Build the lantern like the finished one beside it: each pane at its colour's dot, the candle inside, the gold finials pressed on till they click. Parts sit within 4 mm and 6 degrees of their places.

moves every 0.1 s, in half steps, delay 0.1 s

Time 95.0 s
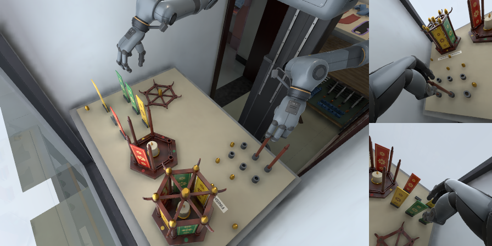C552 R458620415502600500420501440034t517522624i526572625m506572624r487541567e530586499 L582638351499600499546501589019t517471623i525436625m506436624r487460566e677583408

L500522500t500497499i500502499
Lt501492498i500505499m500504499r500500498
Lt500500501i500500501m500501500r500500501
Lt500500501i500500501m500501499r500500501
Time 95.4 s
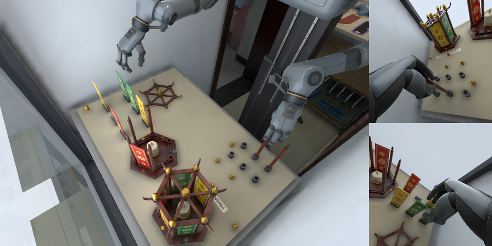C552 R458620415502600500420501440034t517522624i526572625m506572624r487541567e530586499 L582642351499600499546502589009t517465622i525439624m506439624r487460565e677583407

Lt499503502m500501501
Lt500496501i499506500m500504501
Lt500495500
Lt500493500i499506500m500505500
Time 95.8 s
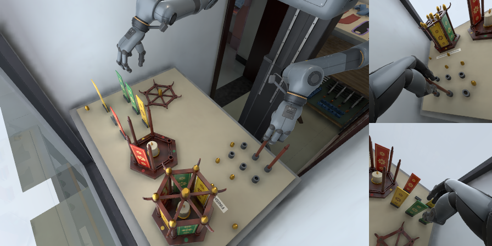C552 R458620415502600500420501440034t517522624i526572625m506572624r487541567e530586499 L582642351499600499546502589008t517466624i525441625m506441625r487460567e677583407

Lt500498499m500506499
Lt501495498i500503499m500502499
Lt501488496i500506498m500504498r500500498
Lt502485495i500506497m500504497r500500497
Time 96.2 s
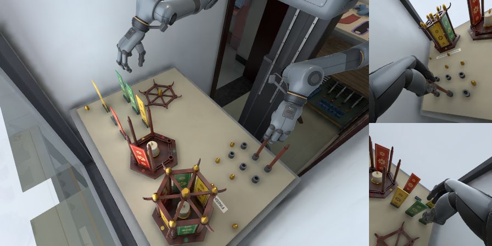C552 R458620415502600500420501440034t517522624i526572625m506572624r487541567e530586499 L582642351499600499546501589004t517464624i524444625m506444625r487460567e677583407

Lr500500497
Li499506498m500506497r500500497
L500498500i499507498r500500497
L500494500r500500497
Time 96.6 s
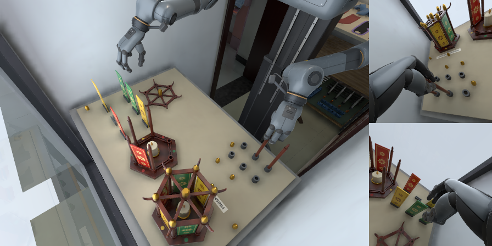C552 R458620415502600500420501440034t517522624i526572625m506572624r487541567e530586499 L582642351499600499546502589002t517462623i524444625m506443624r487460563e677583407

L500478500r500500497
L500462500t502487496r500500497
L492456501500504500500m500507497
L478456500500508500500t502486495i499508497r500499498
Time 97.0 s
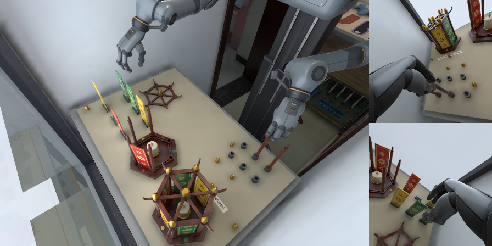C552 R458620415502600500420501440034t517522624i526572625m506572624r487541567e530586499 L582636351498600499546502589002t517462624i524444625m506443624r487460559e677583407

L447464496500514500500
L416476495500516500500r500499499
L400488494500516500500t502485495r500499499
L392494493500518500500e416540444
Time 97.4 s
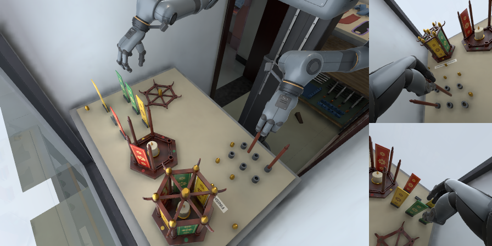C552 R458619415501600500420501440034t517522624i526572625m506572624r487541567e530586499 L568629350498600499555502584002t517462623i524444625m506443625r487458557e670589401

L392496493500518502500t502484495i499509497m500508497r500499499e412532445
L394496493500516502500m500508496e412526453
L394496495498516502500e411518451
L392496495498518502500e418506430
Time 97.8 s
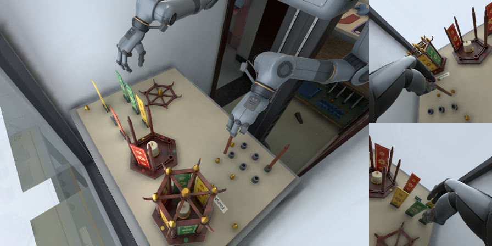C552 R458620415501600500420501440034t517522624i526572625m506572624r487541567e530586499 L544629349498600499565502576001t517462624i524445625m506443625r486457556e650596390

L392496493500518502500e416498432
L394496493500516502500e415492447
L394494495500516502500e416482441
L394494495500518502500e416476444
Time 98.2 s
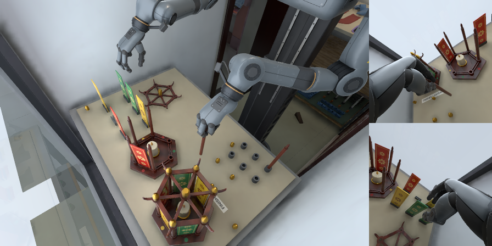C552 R458620414501600500420501440034t517522624i526572625m506572624r487541567e530586499 L520628347497600499575503567001t517462624i524445625m506443625r486457556e631596376

L395496492500518502500e416472459
L404502495501516504500e424466455
L428510495499512504500e446470464
L459516494500508502500
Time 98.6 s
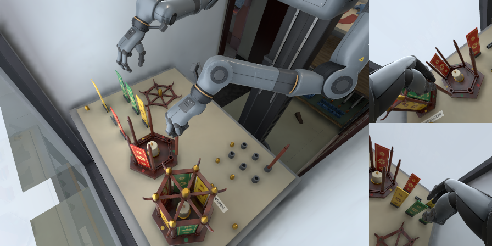C552 R457620415501600500420501440034t517522624i526572625m506572624r487541567e530586499 L499628346496600499582504557001t517462624i524445625m506443625r486457556e612590365

L484512499
L498506500500502502500
L502504502
hold
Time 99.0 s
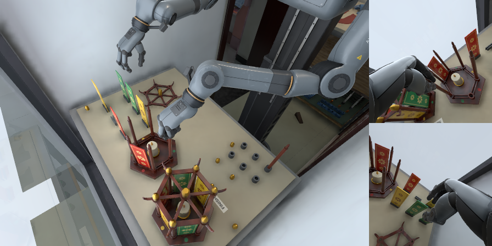C552 R458620414502600500420501440034t517522624i526572625m506572624r487541567e530586499 L495630345496600499584504554001t517462624i524445625m506443625r486457556e608587363

L500502500
hold
hold
hold
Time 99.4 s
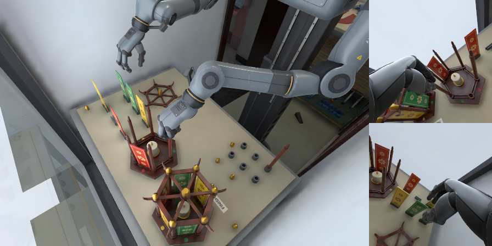C552 R458620414502600500420501440034t517522624i526572625m506572624r487541567e530586499 L495630345496600499584504554001t517462624i524445625m506443625r486457556e608587363

hold
L500504502
L501508504498500498500
L500510502
L500510500
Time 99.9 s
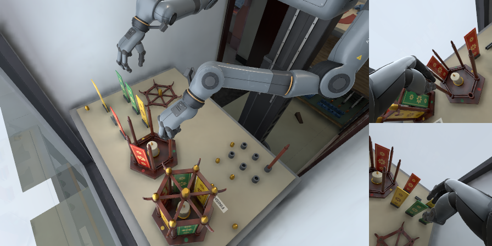C552 R458620414502600500420501440034t517522624i526572625m506572624r487541567e530586499 L495631346496600499584504554001t517462624i524445625m506443625r486457556e608588363

L500510500
L500510500
L500510500
L500510500
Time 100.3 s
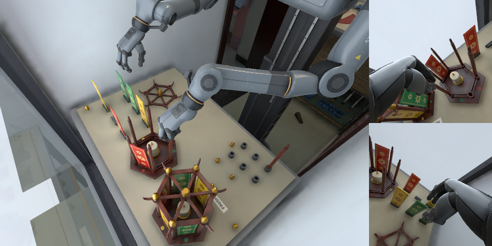C552 R458620415502600500420501440034t517522624i526572625m506572624r487541567e530586499 L495634346497600498584504554001t517462624i524445625m506443625r486457556e608588364

L502510500
L502510500
L500510500
L500510500
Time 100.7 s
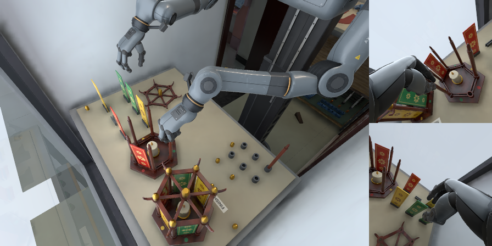C552 R458620415502600500420501440034t517522624i526572625m506572624r487541567e530586499 L495636346496600498584504554001t517462624i524445625m506443625r486457556e608588364

L500508500
L500508500
L500506500
hold
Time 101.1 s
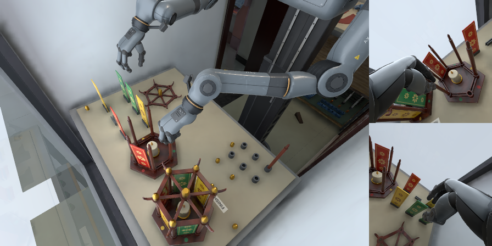C552 R458620415502600500420501440034t517522624i526572625m506572624r487541567e530586499 L495638346496600498584504554001t517462624i524445625m506443625r486457556e608588365

hold
Lt501492497i500504498m500504498
Lt500499500i500501500m500501500
Lt500501500i500499500m500499500
Lt500501500i500499500m500498500
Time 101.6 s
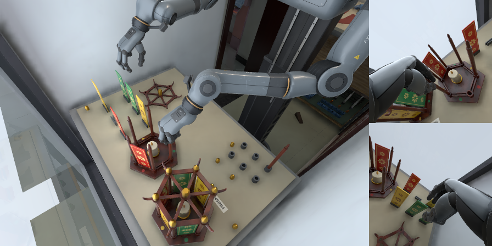C552 R458620415502600500420501440034t517522624i526572625m506572624r487541567e530586499 L495638346496600498584504554003t516463624i524444625m506443625r486457556e608588365

Lt500502500i500498500m500498500
Lt500502500i500497500m500497500
Lt500506499i501493499m500494499r500501504
Lt500504500i500495500m500496500r500501505
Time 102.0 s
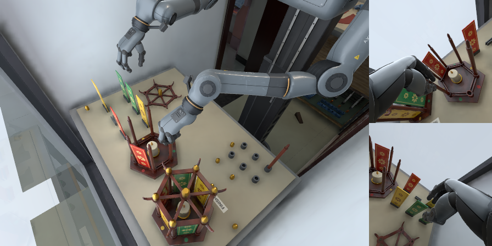C552 R458620415502600500420501440034t517522624i526572625m506572624r487541567e530586499 L495638346496600498584504554008t516465624i524442625m506440625r486457556e608588365

Lt500502500i500497500m500499500r500501505
Lr500501505
L500488500i500501500m500502500r500501505
L500470500m500501500r500501504
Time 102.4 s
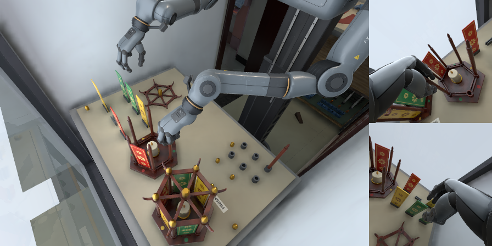C552 R458620415502600500420501440034t517522624i526572625m506572624r487541567e530586499 L495638346496600498584504554015t516469624i525437625m506437625r487459562e608588365

L500454500
L500444500
L500444500500498500500t500505500i500495500m500495500
L500450500500496500500t500506500i501494500m500494500
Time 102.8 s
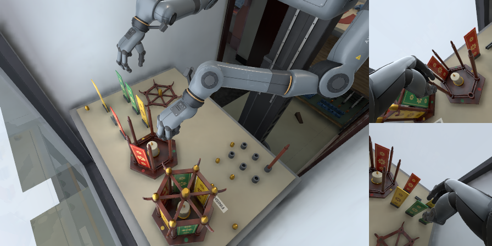C552 R458620415502600500420501440034t517522624i526572625m506572624r487541567e530586499 L495629346496600498584504554014t516469624i525438625m506438625r487460566e608588363

L512456500500488500500
L532464497500478500500
L558478495500470498500e532514509
L580492493500466498500e551520512
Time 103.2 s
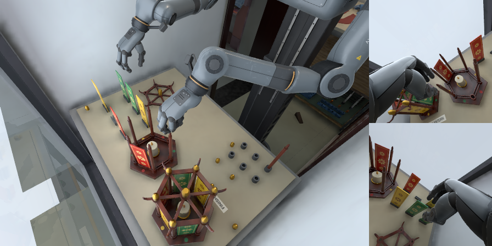C552 R457620415502600500420501440034t517522624i526572625m506572624r487541567e530586499 L498620345496600498578504562026t516474624i525432625m506432625r487460566e609588364

L596504493502464498500e564526520
L600510492502462500500e567526528
L602512490500462500500e569520529
L602512490500462498500e568516530
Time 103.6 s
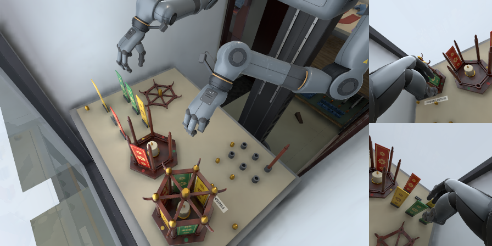C552 R458620414502600500420501440034t517522624i526572625m506572624r487541567e530586499 L517619344497600498559503581026t516474624i525432625m506432625r487460566e622593368

L602512492500462498500e566512532
L602512492500462498500e564510534
L602514492500462498500e564506534
L602514492502462498500
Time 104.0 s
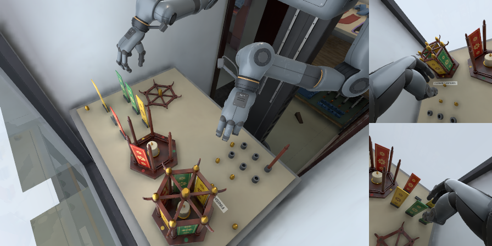C552 R458620415502600500420501440034t517522624i526572625m506572624r487541567e530586499 L540621342498600497534503594026t516474624i525432625m506432625r487460566e637596376

L602512490502462498500
L602512490500462498500
L602512492500462498500
L602510492500464500500
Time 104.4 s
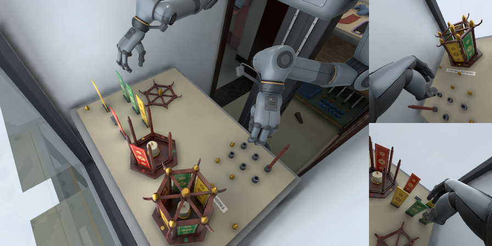C552 R458620414502600500420501440034t517522624i526572625m506572624r487541567e530586499 L562624340499600498506503600026t516474624i525432625m506432625r487460566e650596384

L598510491500464500500e556484536
L592510491502466498500
L576508494502472498500
L552506496500480498500
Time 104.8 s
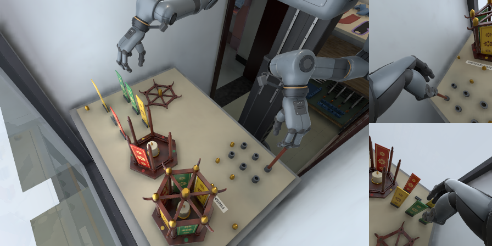C552 R458619415502600500420501440034t517522624i526572625m506572624r487541567e530586499 L583626339500600498479502598026t516474624i525432625m506432625r487460566e663593393

L528504498500488500500
L510504498500496500500
hold
L500502500
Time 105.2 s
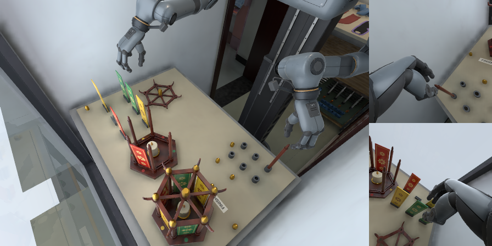C552 R458620415502600500420501440034t517522624i526572625m506572624r487541567e530586499 L591627338500600498469502595026t516474624i525432625m506432625r487460566e666591397

hold
hold
L500516500
L498534500t501495500i500504500m500503500
L498548500i499505500m500505500
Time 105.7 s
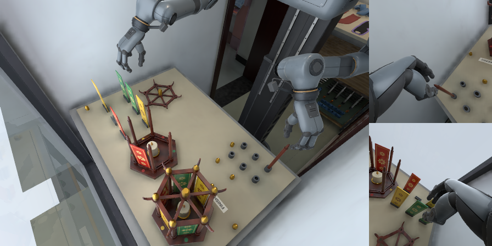C552 R458620415502600500420501440034t517522624i526572625m506572624r487541567e530586499 L591629338500600498469502595026t516474624i525432625m506432625r487460566e666591397

L500554500t500497500i500501500m500501500e504498497
L502548500t500494498i500503499m500503499e503498495
L502536500t500499500i500502500m500502500e502498498
L500520500
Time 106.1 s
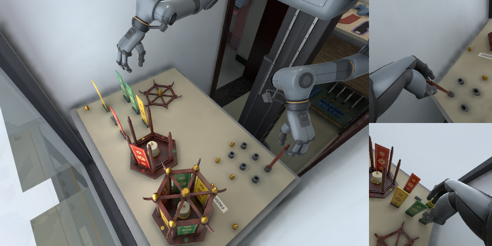C552 R458620415502600500420501440034t517522624i526572625m506572624r487541567e530586499 L591639338500600498469502595017t517469624i525436625m506435624r487460566e667591397

hold
hold
Lt500497500i500504500m500503500
Lt500494500i499506500m500505500
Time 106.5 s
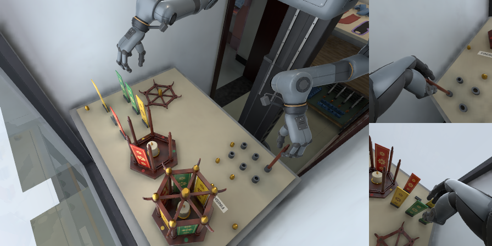C552 R458620415502600500420501440034t517522624i526572625m506572624r487541567e530586499 L591642338500600498469502595015t517469624i525438625m506437625r487460566e667591397

Li499506500m500505500
Lt500494500i499507500m500505500
Lt500498500i499506500m500503500
Lt501494497i500503498m500503498
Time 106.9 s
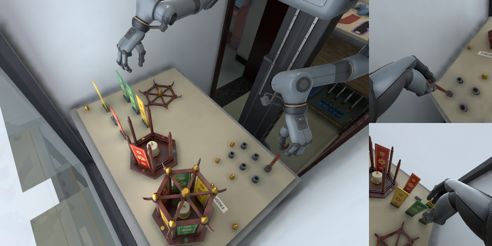C552 R458620415502600500420501440034t517522624i526572625m506572624r487541567e530586499 L591642338500600498469502595004t517464624i524444626m506442625r487460566e667591397

Lt501487495i500505497m500505497r500500497
Lt502485495i500505497m500505497
Lt501489497i500504498m500504498r500500497
L500498500m500505498r500500497
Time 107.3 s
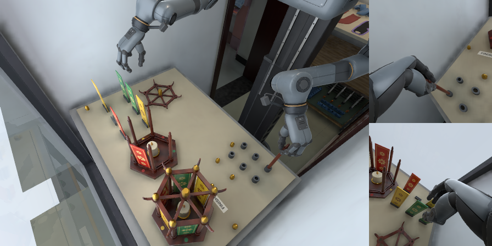C552 R458620414502600500420501440034t517522624i526572625m506572624r487541567e530586499 L591642338500600498469502595002t517462623i524445625m506443624r487460564e667591397

L500494500t501491497r500500497
L500478500r500500497
L500464502500502500500
L496458503500506498500i500505498r500499497
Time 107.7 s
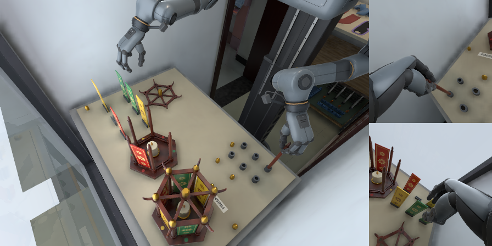C552 R458620414502600500420501440034t517522624i526572625m506572624r487541567e530586499 L591639338500600498470502595002t517462623i524445624m506442625r487460560e667591397

L486460504500514498500
L461466510500522500500
L436474518500530500500r500499499
L415484524500534500500e464514463
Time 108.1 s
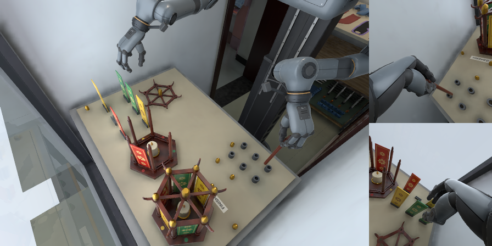C552 R458619415501600500420501440034t517522624i526572625m506572624r487541567e530586499 L585631340500600498482502598002t517462623i524445624m506442625r487459558e666591395

L403494528500536500500e453516461
L399498528500536502500t500490497m500506497r500499499e446518464
L399498528500536502500t501489496i500505498m500507497e442516469
L399496528500536502500t501487495i500506498m500508496e438512469
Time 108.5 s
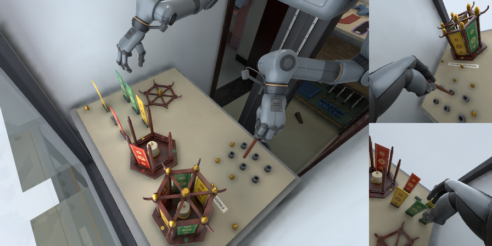C552 R458620415502600500420501440034t517522624i526572625m506572624r487541567e530586499 L564629345500600498509502600002t517462623i524446624m506442624r486457557e656595387

L399496530500536502500t501486495e436508470
L399498530500536500500t501487495
L399498528500536502500
L399498528500536502500
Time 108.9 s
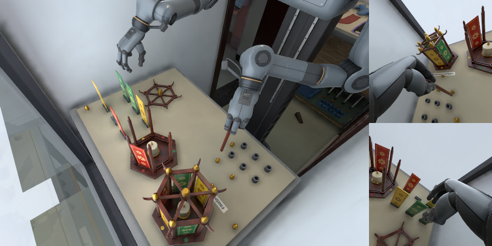C552 R458620415501600500420501440034t517522624i526572625m506572624r487541567e530586499 L541629352499600497536503593001t517461623i524446624m506442624r486457556e642597381

L399496528500536502500
L399496528500536502500e430490469
L397496529500536502500e429480450
L399494528500536502500e428474453
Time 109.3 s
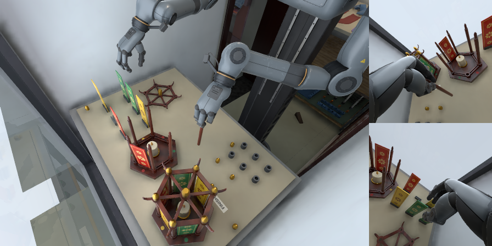C552 R458620415501600500420501440034t517522624i526572625m506572624r487541567e530586499 L519628358498600497560503580001t517461623i524446624m506442624r486457556e626596375

L401494526500534502500e427470459
L409498525500532502500e433466460
L422504520502530502500e443470473
L450510514502524502500
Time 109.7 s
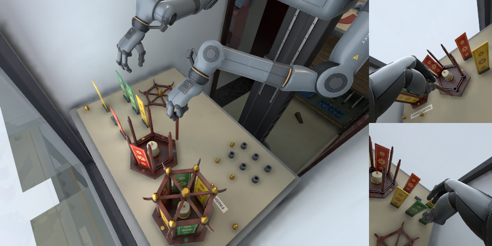C552 R458620415501600500420501440034t517522624i526572625m506572624r487541567e530586499 L498627363498600497578504562001t517461623i524446624m506442624r486457556e610589365

L473514508501516504500
L490510502
L500504500502502502500
L502504500
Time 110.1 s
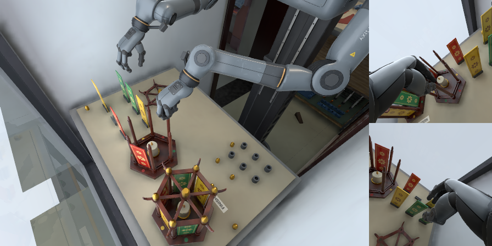C552 R458620415502600500420501440034t517522624i526572625m506572624r487541567e530586499 L492630365496600498584504554001t517461623i524446624m506442624r486457556e605586364

hold
hold
L500500500
hold
hold
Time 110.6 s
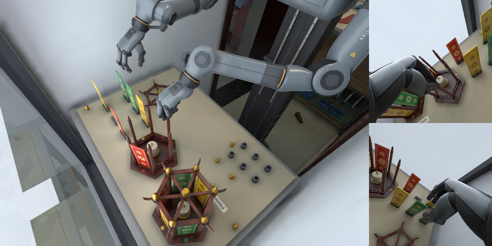C552 R458620415502600500420501440034t517522624i526572625m506572624r487541567e530586499 L493630365496600499584504554001t517461623i524446624m506442624r486457556e605587364

L500502502498500500500
L498504502494500499500e495494493
L498506502494500499500e494490487
L500508502e496492486
L502512502e499494492
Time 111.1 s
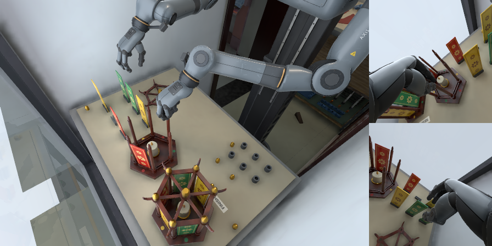C552 R458619415502600500420501440034t517522624i526572625m506572624r487541567e530586499 L492631365496600496584505554001t517461623i524446624m506442624r486457556e604585362

L502510500e499498496
L500510500t500488496m500509496
L500510500
L500510500
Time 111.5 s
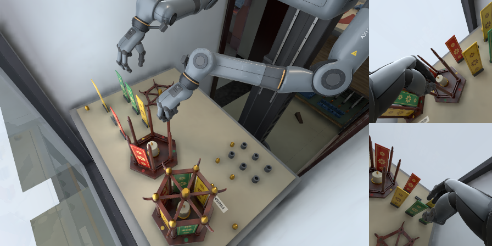C552 R458620415502600500420501440034t517522624i526572625m506572624r487541567e530586499 L493634365496600495584505554001t517461623i524446624m506443624r486457556e604585361

L500510500
L500510500
L502510500
L502510500
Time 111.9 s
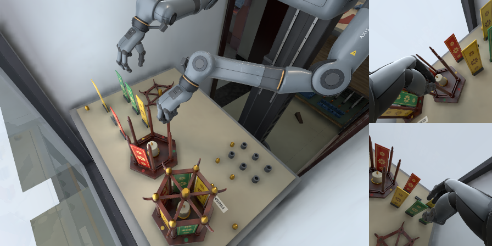C552 R458620415502600500420501440034t517522624i526572625m506572624r487541567e530586499 L492636365496600496584505554001t517462623i524446624m506443624r486457556e604585362

L500510500
L500508502
hold
L500500500
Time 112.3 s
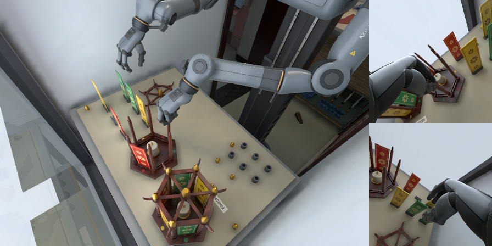C552 R458620415502600500420501440034t517522624i526572625m506572624r487541567e530586499 L493638365496600496584505554001t517462623i524446624m506443624r486457556e604585362

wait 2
Lt500493498i500502499m500505498
Lt500501500i500501500m500501500
Li500499500m500499500
Lt500501500i500498500m500498500
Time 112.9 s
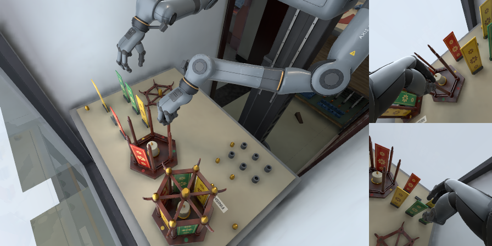C552 R458620415502600500420501440034t517522624i526572625m506572624r487541567e530586499 L493638365496600496584505554002t517463623i524446624m506442625r486457556e604586362

Lt500501500i500497500m500498500
Lt500502500i500497500m500497500
Lt500504500i500496500m500497500
Lt500503500r500500501
